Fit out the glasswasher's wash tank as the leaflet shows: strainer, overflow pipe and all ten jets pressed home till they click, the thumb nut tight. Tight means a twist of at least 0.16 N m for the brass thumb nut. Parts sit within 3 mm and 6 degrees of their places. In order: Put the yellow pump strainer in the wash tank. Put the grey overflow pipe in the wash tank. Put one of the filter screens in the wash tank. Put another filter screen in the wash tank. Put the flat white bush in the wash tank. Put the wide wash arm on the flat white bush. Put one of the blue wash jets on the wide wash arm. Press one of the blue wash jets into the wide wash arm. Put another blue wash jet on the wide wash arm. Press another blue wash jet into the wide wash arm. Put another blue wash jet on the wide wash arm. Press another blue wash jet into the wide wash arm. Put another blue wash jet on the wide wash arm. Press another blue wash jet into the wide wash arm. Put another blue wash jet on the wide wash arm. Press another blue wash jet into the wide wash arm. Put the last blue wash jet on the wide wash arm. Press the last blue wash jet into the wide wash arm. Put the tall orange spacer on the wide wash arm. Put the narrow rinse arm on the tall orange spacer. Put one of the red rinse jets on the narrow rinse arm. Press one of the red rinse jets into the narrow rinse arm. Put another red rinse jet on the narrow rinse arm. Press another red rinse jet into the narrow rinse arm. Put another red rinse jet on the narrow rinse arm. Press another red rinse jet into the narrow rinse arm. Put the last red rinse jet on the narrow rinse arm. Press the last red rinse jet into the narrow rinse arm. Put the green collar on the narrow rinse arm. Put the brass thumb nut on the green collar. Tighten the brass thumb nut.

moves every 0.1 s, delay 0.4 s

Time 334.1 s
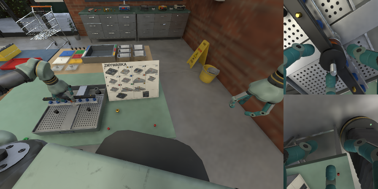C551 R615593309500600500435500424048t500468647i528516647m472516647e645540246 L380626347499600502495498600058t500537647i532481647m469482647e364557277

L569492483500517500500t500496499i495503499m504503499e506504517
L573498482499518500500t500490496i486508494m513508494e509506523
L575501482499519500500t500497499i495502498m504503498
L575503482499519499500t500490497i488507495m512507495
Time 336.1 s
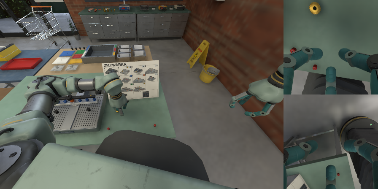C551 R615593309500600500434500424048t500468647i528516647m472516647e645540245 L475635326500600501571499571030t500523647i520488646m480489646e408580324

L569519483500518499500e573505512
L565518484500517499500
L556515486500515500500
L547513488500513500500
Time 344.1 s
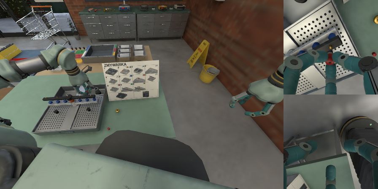C551 R615593309500600500435500424048t500468647i528516647m472516647e645540246 L415615350500600501600500508010t500511646i512493646m489494646e372551294

L502511501498500501500i486507492m514508491
L502517501497500502500
L501520501
L500518500
L500515499
L500510499
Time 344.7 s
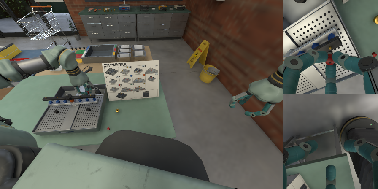C551 R615593309500600500435500424048t500468647i528516647m472516647e645540246 L416617351499600499600501508009t500511646i512493646m489494646e373551296

L500507498
hold
hold
hold
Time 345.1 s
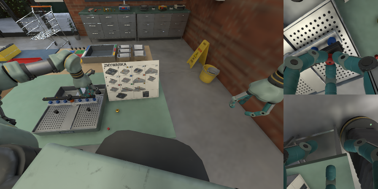C551 R615593309500600500435500424048t500468647i528516647m472516647e645540245 L416623351498600498600502508009t500511646i512493646m489494646e374553297

hold
Lt500492496i489505494m511506494
Lt500497499i496502498m504502498
Lt500501500i501500500m499500500
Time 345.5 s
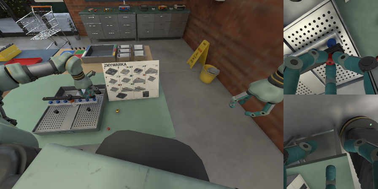C551 R615593309500600500434500424048t500468647i528516647m472516647e645540245 L416624351498600498600502508009t500511646i512493646m489494646e374553297

Lt500502500i502499500m498499500
Lt500503500i502498500m497499500
Lt500504500i503498500m497498500
hold
Lt500504500m498499500
hold
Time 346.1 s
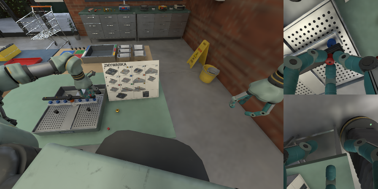C551 R615593309500600500435500424048t500468647i528516647m472516647e645540246 L416624351498600498600502508014t500513646i514492646m487492646e374553297

Lm499499500
L500498499t500501500
L499494499501500499500
L499490499t500496500i497502500m503502500
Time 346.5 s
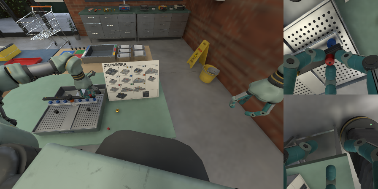C551 R615593309500600500435500424048t500468647i528516647m472516647e645540246 L416624351498600498600502508022t500519646i516490646m484491646e374553297

L499487500502500498500i496502500m504502500
L499487500502500498500t500495500i496502500m504502500
Lt500495500i496502500m504503500
Lt500495500i496503500m504503500
L500499499t500498499i497502499m503502499
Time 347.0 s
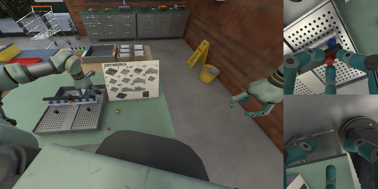C551 R615593309500600500435500424048t500468647i528516647m472516647e645540245 L416622351499600499600501508018t500516646i515492647m485491646e373553297

L500502499t500494497i492505496m508504496
L500507499t500498500i498501499m502501499
L500512498t500495498i494503497m506504497
L500515498t500493496i490505494m509506494
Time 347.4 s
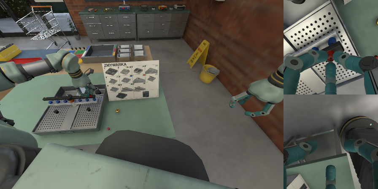C551 R615593309500600500435500424048t500468647i528516647m472516647e645540246 L415620351500600500600500508007t500511646i510494647m490494646e373552296

L500515498t500502501i502499501m497499501
L500512498i502498502m498498502
L500510498m497498502
L500503499t500497498i497502499m503502499
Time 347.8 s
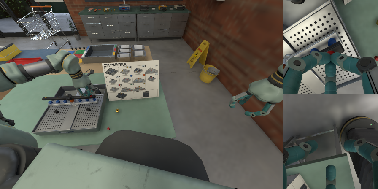C551 R615593309500600500435500424048t500468647i528516647m472516647e645540246 L415623351500600500600500508000t500507645i507496645m493496644e373553296

L500497499
L500492499
L500488498t500498499
L500486498t500502500i501500500m499500500
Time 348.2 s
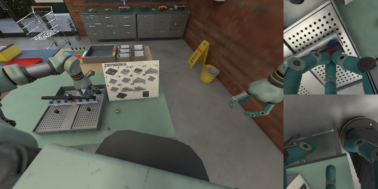C551 R615593310500600500435500424048t500468647i528516647m472516647e645540247 L415624352500600501600500508002t500510646i507495644m493495644e373554297

L500487498t500509501i508496501m492496501
L500490498t500514502i513493502m488493502
Li512493502m489493502
hold
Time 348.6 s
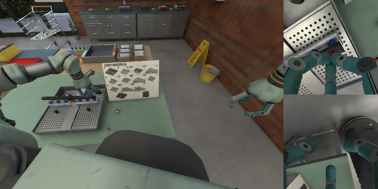C551 R615593309500600500435500424048t500468647i528516647m472516647e645540245 L416622351500600500600500508000t500508645i507496645m493496644e373553296

hold
hold
hold
L500489499
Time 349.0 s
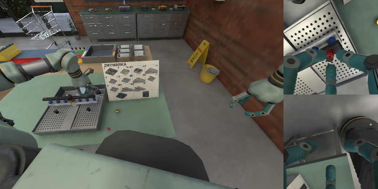C551 R615593309500600500434500424048t500468647i528516647m472516647e645540246 L415620351500600500600500508026t500522647i518490646m482490646e372552296

L499478501
L496462504
L493450508
L491442511
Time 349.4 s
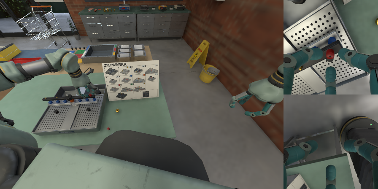C551 R615593309500600500435500424048t500468647i528516647m472516647e645540245 L415620351500600500600500508030t500523647i520489647m480489647e372552295

L489438513
L490442512
L491449510
L493461507
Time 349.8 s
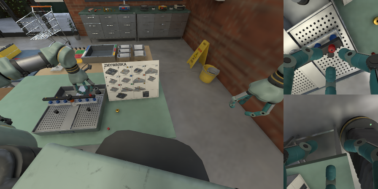C551 R615593309500600500435500424048t500468647i528516647m472516647e645540246 L414609353500600500600500508030t500523647i520488647m480489647e373548296

L495472505
L497483503
hold
hold
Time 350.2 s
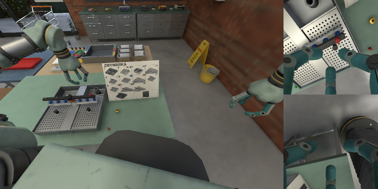C551 R615593309500600500434500424048t500468647i528516647m472516647e645540246 L411593357501600500600499508030t500523647i520488647m480489647e374543297

hold
hold
hold
B500496501
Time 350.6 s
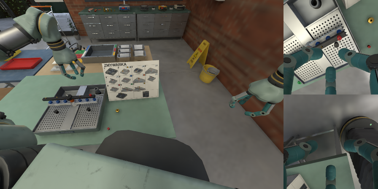C551 R615593309500600500435500424048t500468647i528516647m472516647e645540245 L410587358500600500600500508030t500523647i520488647m480489647e375541298

B501489502
L501498498 B502480503
B503472505
B503464506
B504456508
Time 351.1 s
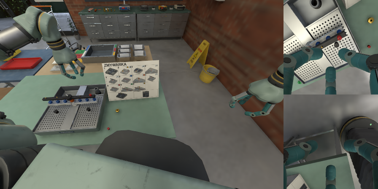C551 R615593309500600500435500424048t500468647i528516647m472516647e646540245 L411588358501600500600499508030t500523647i520488647m480489647e376541298

B505449508
B505443510
B506439511
B506434512
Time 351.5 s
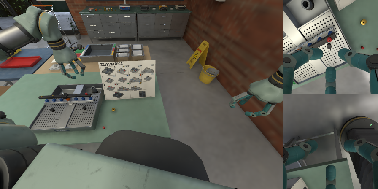C551 R616593309500600500434500424048t500468647i528516647m472516647e644540245 L411587358500600500600500508030t500523647i520488647m480489647e374540299

B507431512
B507428512
B507427512
B507426513
